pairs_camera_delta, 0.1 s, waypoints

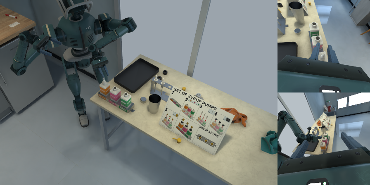R -542 -283 1572, 92 39 -3, -32 72 -62, 110. L -236 -123 1726, 41 91 1, -85 38 -36, 26. Base. Camera 1420, 1 -67 -74

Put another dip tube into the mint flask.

R: position x=+0 y=+0 z=+0 | L: position x=+78 y=+0 z=-29 rotation rx=+0.2 ry=-6.3 rz=-6.7 | base forward=+0 left=+0 turn_left=+0.0
